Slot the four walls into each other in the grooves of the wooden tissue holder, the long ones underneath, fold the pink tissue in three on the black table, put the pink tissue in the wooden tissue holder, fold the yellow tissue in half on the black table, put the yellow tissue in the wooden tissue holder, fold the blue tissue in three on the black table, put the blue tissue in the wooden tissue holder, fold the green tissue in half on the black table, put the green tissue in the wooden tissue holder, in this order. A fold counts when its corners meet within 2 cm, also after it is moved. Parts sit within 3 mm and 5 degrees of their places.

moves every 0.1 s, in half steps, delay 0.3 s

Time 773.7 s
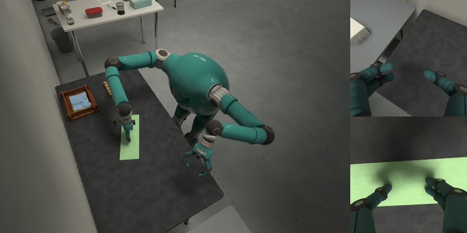C551 R440782439500600502497498600070t500456645i512543646m488543646e413703504 L526737359468582452417500555056t500537634i512464636m488464636e613717398

R562508501501548498500i500501500e520492475
R563508500500548500500
R563508500498548499500m500501500
R563508500498548499500
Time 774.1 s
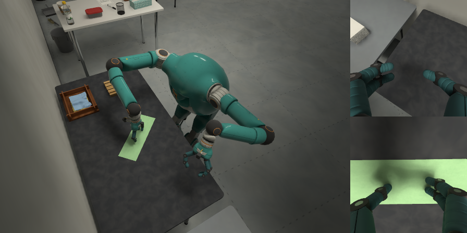C551 R453782439500600502530498595069t500456645i512542647m488542647e417701499 L526737360468582452417500555056t500537634i512464636m488464636e613717398

R562508501498548499500
R562508501498546499500
R558508500498544499500m500502500
R552508501500538500500m500503501
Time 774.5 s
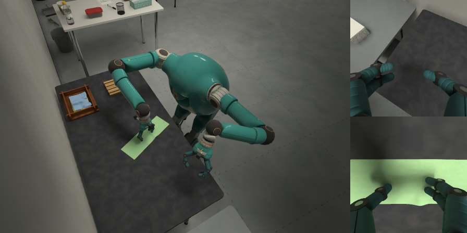C551 R465782439501600502561498579069t500456645i512543647m488541646e422699494 L526737359468582452417500555056t500537634i512464636m488464636e613717398

R544508500500532500500t500501501
R533508501500524500500i500502501
R523506500500518500500
R514490502t500502500
